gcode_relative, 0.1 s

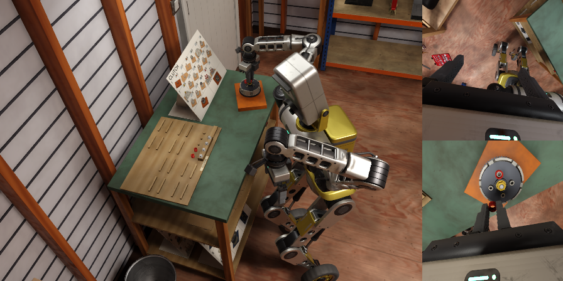R 104 -564 162, 0 1 -100, -81 -59 0, 15. L 283 287 466, 0 0 -100, 0 -100 0, 110. Base. Camera 550 981 1527, -9 -66 -75, -97 24 -10

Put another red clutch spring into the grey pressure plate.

T1 G91 G1 X-5.5 Y-3.5 Z-7.6 A0.1 B-0.1 C0.3 S0.4
